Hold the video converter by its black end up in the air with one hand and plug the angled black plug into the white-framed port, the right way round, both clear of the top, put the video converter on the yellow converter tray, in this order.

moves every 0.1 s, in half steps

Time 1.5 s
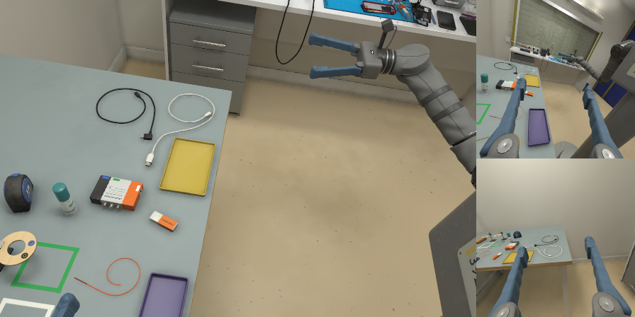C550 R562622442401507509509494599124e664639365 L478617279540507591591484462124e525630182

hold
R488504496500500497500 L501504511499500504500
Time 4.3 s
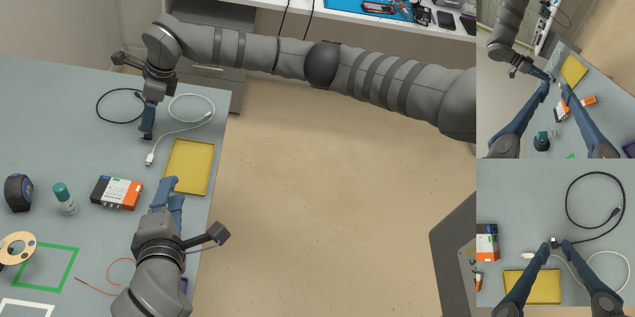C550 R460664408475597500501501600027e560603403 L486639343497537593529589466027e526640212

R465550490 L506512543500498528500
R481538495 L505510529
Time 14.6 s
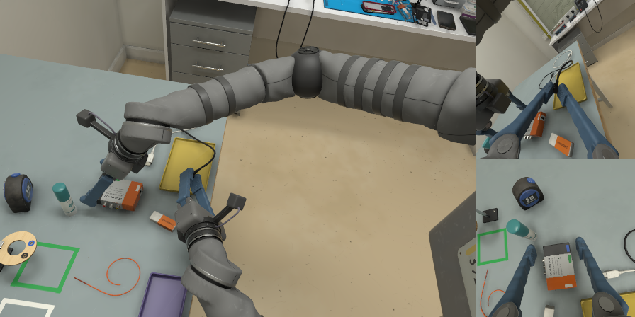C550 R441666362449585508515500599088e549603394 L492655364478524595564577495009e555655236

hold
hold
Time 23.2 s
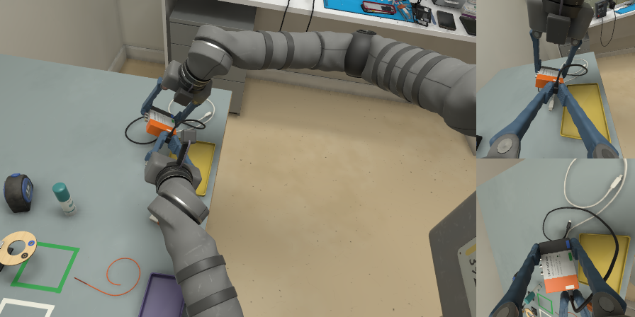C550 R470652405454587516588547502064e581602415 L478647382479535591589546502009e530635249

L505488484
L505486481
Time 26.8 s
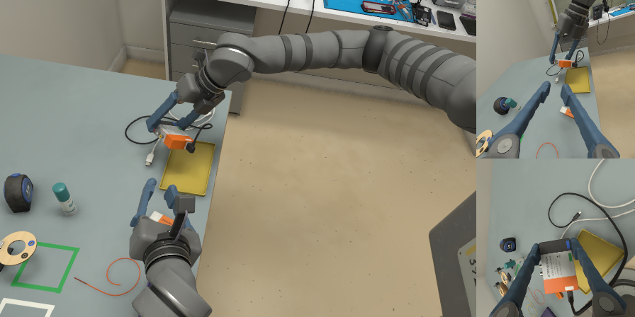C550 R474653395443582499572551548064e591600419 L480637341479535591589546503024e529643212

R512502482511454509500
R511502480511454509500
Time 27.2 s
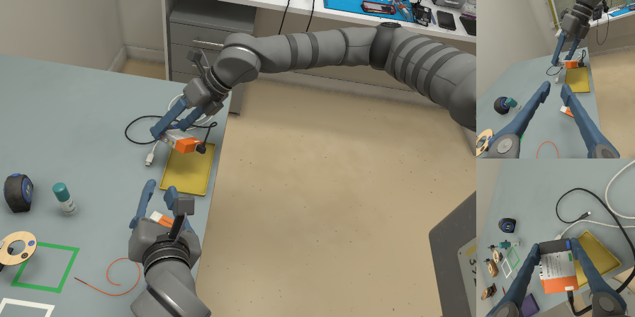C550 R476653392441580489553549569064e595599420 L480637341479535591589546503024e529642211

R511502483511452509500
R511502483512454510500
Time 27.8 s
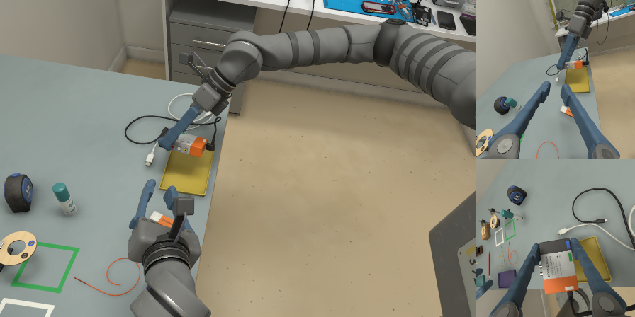C550 R478654388442577473517543588064e598597421 L480637341479535591589546503024e529642211

R511504483511452509500
R511506483511452509500
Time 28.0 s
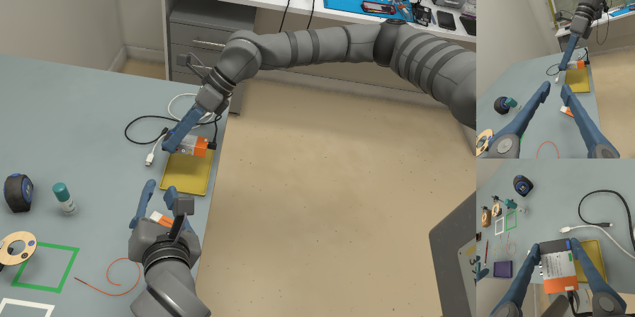C550 R479655386444577468503541591064e598597421 L480637341479535591589546503024e529642211

R511506483512452507500
R511504483514454508500
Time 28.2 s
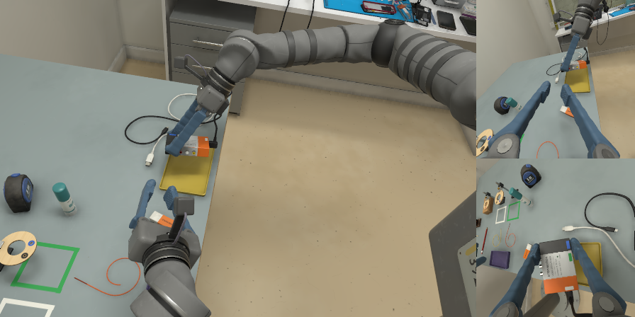C550 R480655385448577463490537592064e597597421 L480637341479535591589546503024e529642211

R511504483514454508500
R511506483512452507500
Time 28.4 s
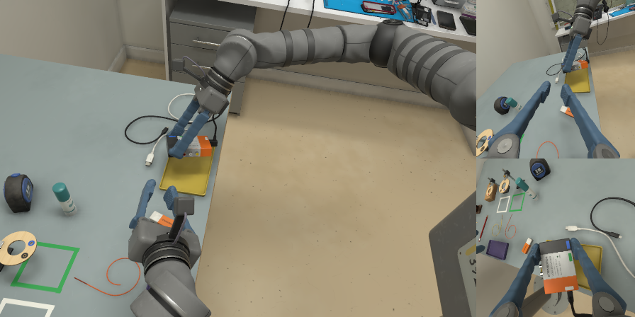C550 R481655383451577459476533591064e596597421 L480637341479535591589546503024e529642211

R513508484512452507500
R511508486512452507500
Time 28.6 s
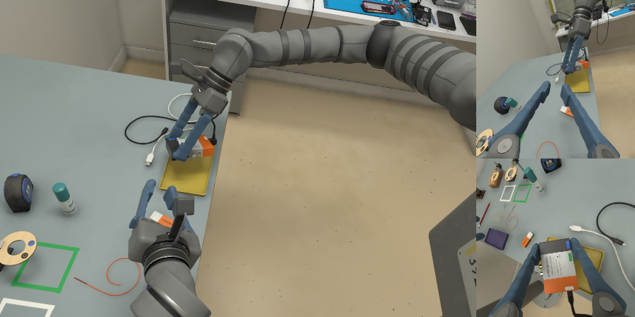C550 R482656382454577456466531589064e595598420 L480637341479535591589546503024e529642211

R511508486512452507500
R511508486512452507500
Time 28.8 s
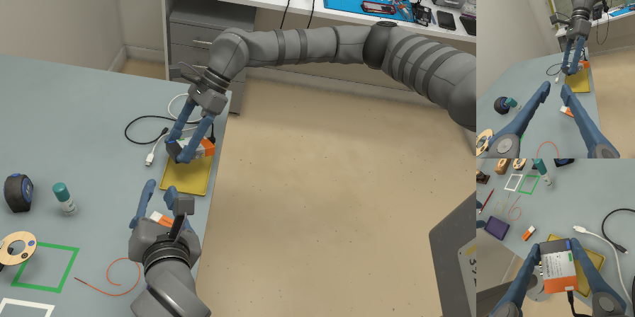C550 R483657381458578453454526585064e593598420 L480637341479535591589546503024e529642211

R511508486512452507500
R511508486512452507500
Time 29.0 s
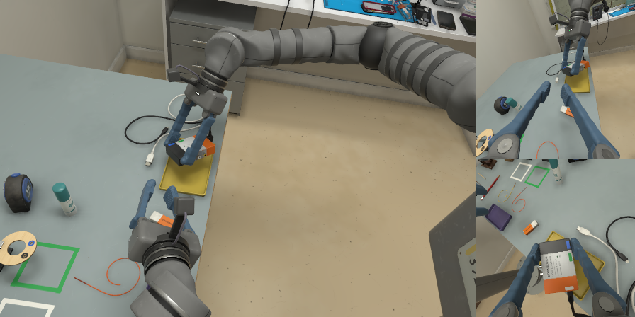C550 R484658380465579450439521576064e591598419 L480637341479535591589546503024e529642211

R511510486511454509500
R510510488512454510500
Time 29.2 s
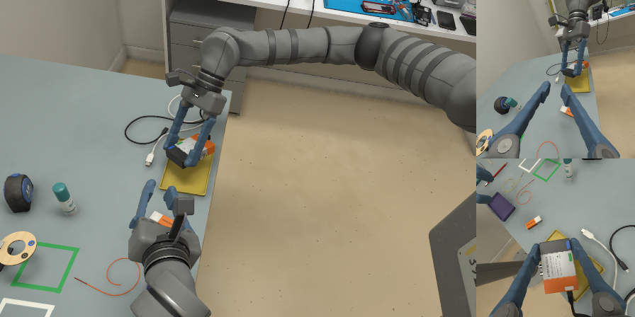C550 R485658379468580448431518570064e588599419 L480637341479535591589546503024e529642211

R510512488514452508500
R510512488514452508500
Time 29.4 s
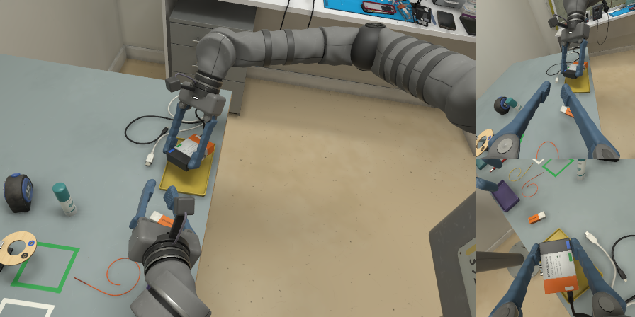C550 R486660377475581447420513558064e586599418 L480637341479535591589546503024e529642211

R512514489512452507500
R510516490512454507500
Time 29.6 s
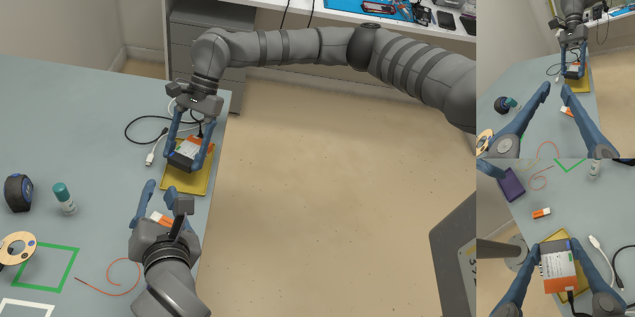C550 R487661377480582447412509547064e583599417 L480637341479535591589546503024e529642211

R509518489512454507500
R509520489512454507500
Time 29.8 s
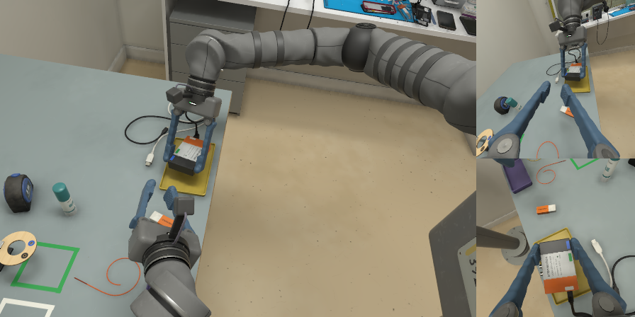C550 R487663376485584447406505535064e581599416 L480637341479535591589546503024e529642211

R508520491512456507500
R508522493511460506500
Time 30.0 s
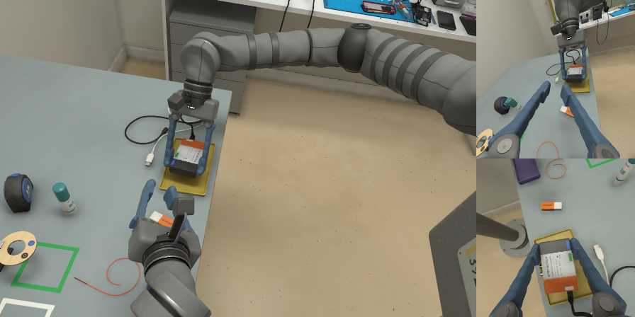C550 R488664375490585448403502523064e578599415 L480637341479535591589546503024e529642211

R507526495509470505500
R505530497506482502500
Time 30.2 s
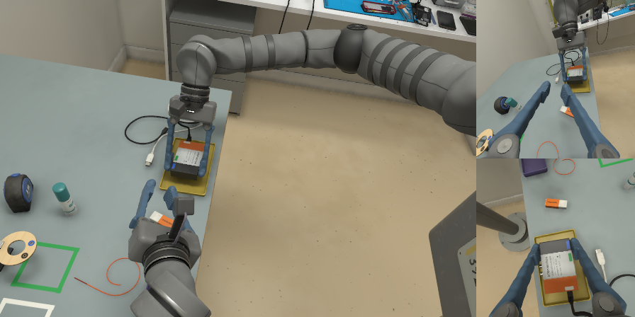C550 R489667374493586450401501514064e576599414 L480637341479535591589546503024e529642211

R503524497503492503500
R501514498
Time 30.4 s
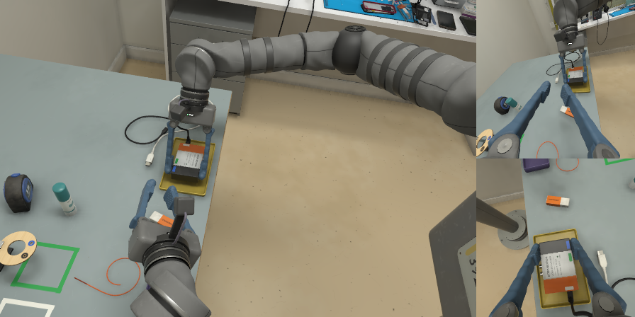C550 R489669374494587450401500512064e575599414 L480637341479535591589546503024e529642211

hold
hold
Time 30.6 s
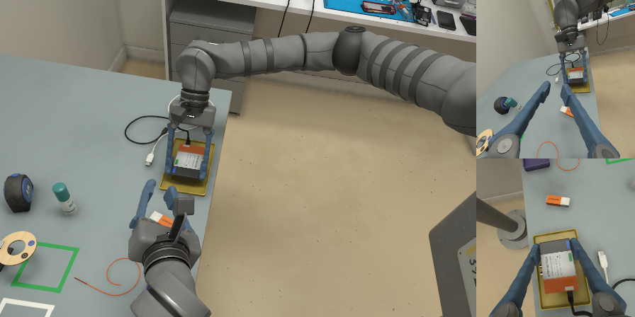C550 R489669374494587450401500512064e575600414 L480637341479535591589546503024e529642211

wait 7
R500506500
R497514500
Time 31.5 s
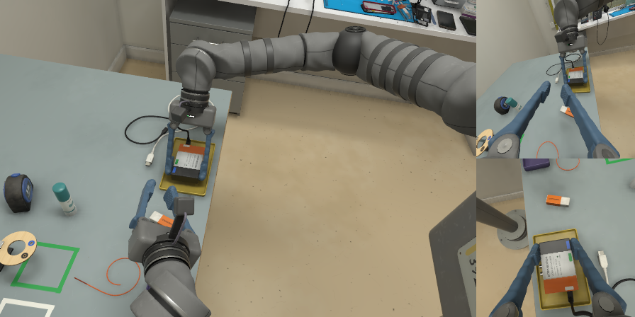C550 R489669374494587450401500512064e575600414 L480637341479535591589546503024e529642211

R497516500
R499514502
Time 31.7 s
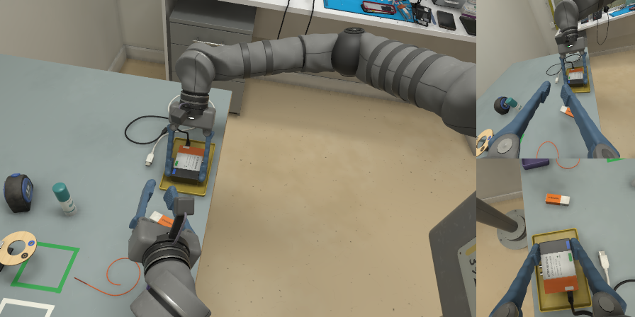C550 R489671374494586450401500512064e575600413 L480637341479535591589546503024e529642211

hold
hold
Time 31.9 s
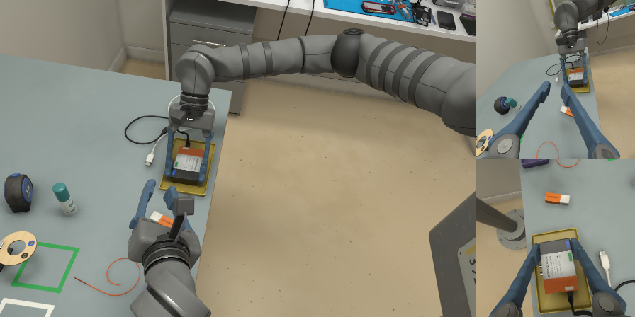C550 R489671374494586450401500512064e575601413 L480637341479535591589546503024e529642211

R500502500
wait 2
R500502500500500500510
R500502500500500500508
hold
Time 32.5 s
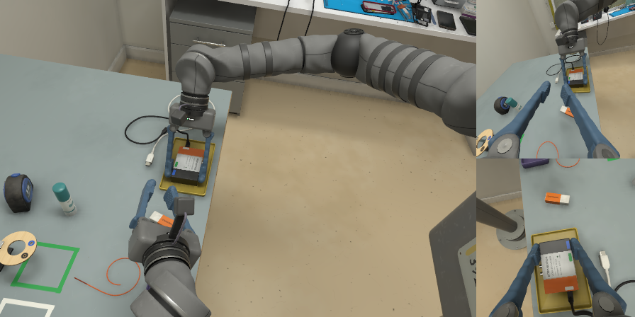C550 R489671374494586450401500512064e575601413 L480637341479535591589546503024e529642211

hold
hold
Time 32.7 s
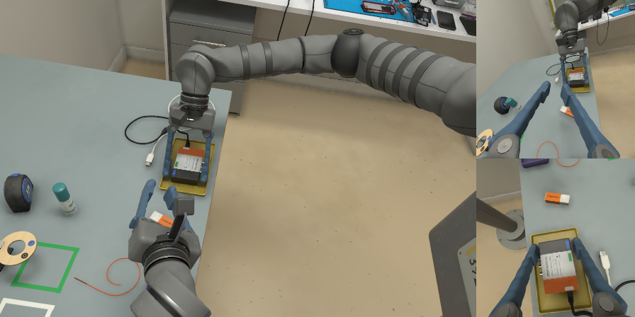C550 R489672374494586450401500512072e575601413 L480637341479535591589546503024e529642211

hold
R500492500
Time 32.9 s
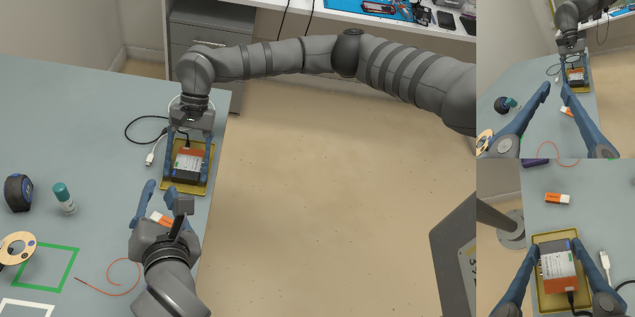C550 R489672374494586450401500512072e575601413 L480637341479535591589546503024e529642211

R500478500
R502456501
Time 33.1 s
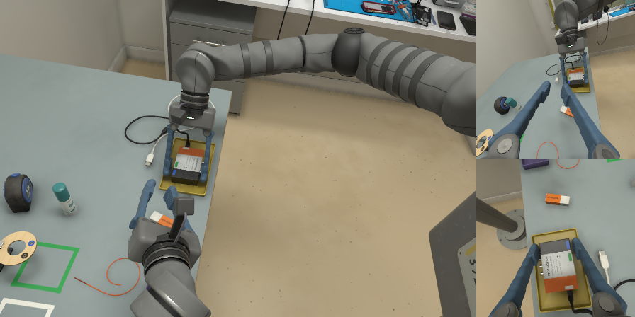C550 R489670374494586450401500512072e575600413 L480637341479535591589546503024e529642211

R505436504
R508420506500500500523
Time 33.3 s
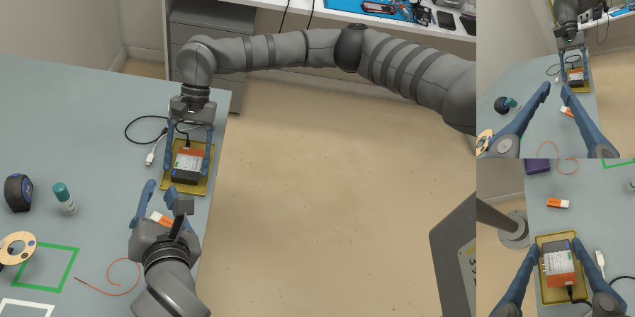C550 R489664374493587450401499512072e576598414 L480637341479535591589546503024e529642211

R514410511
R520410513
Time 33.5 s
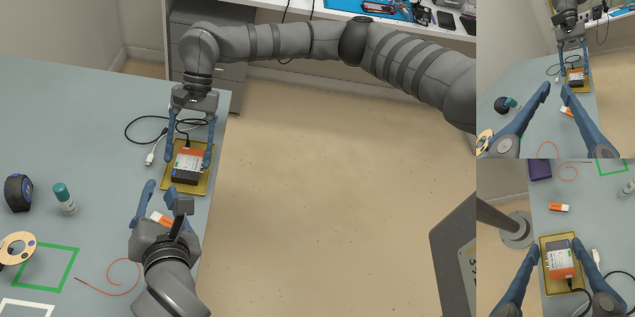C550 R490659375493587450401499512072e577595416 L480637341479535591589546503024e529642211

R526416518
R526432518
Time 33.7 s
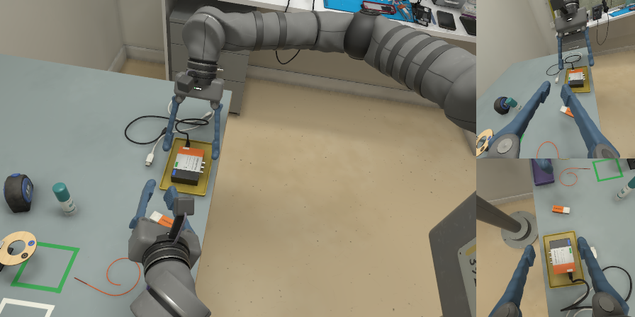C550 R492650377493587451401499512095e579592418 L480637341479535591589546503024e529642211

R523450519
R518468512
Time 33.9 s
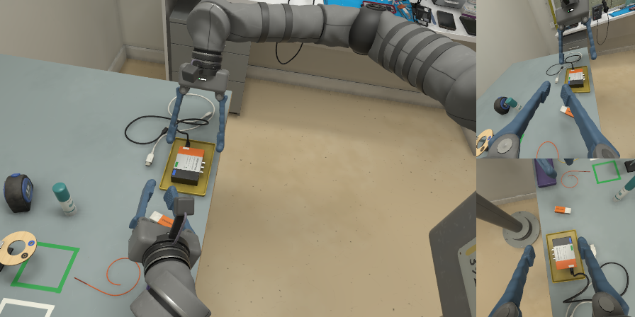C550 R494646378493587451401499512095e581589419 L480637341479535591589546503024e529642211

hold
hold
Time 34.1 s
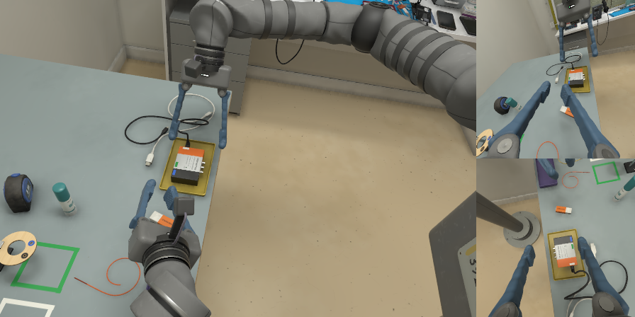C550 R495644379493587450401499512095e583588420 L480637341479535591589546503024e529642211

hold
hold
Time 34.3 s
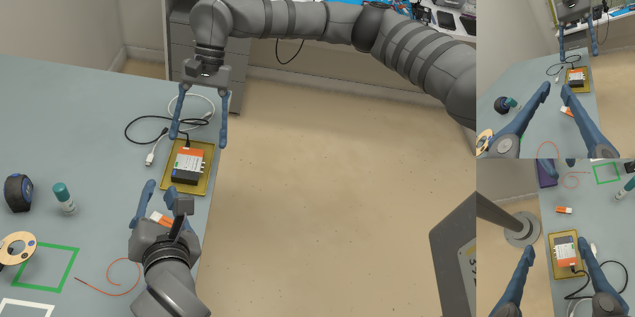C550 R495644379493587450401499512095e583588420 L480637341479535591589546503024e529642211

hold
hold
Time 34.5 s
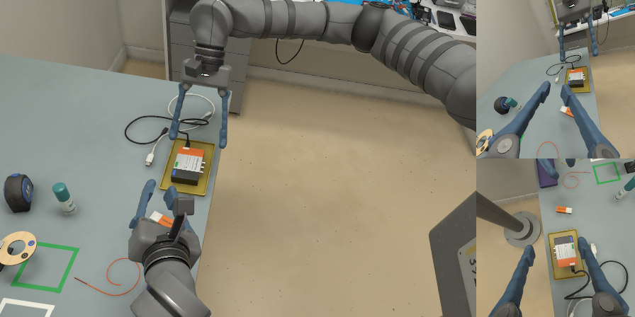C550 R495644379493586450401499512095e583588420 L480637341479535591589546503024e529642211

hold
hold
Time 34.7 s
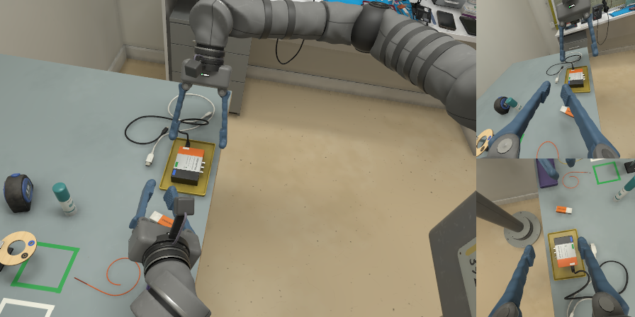C550 R495644379493586450401499512095e583588420 L480637341479535591589546503024e529642211

hold
hold
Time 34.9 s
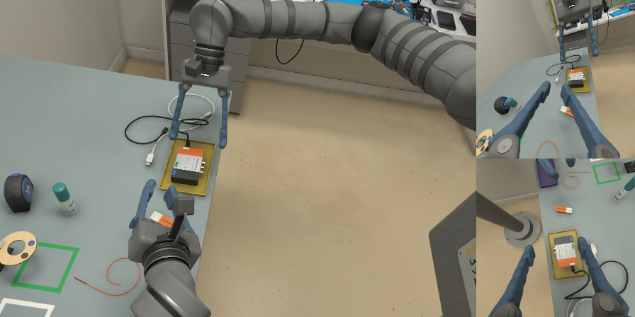C550 R495644379493586450401499512095e583588420 L480637341479535591589546503024e529642211

done
